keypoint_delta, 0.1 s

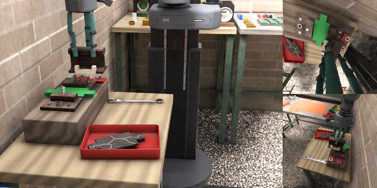R -192 298 1139, 2 100 2, -78 0 62, 54. Base. Camera 521, 0 37 93, 100 1 0

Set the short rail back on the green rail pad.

R469494469479500512517500482
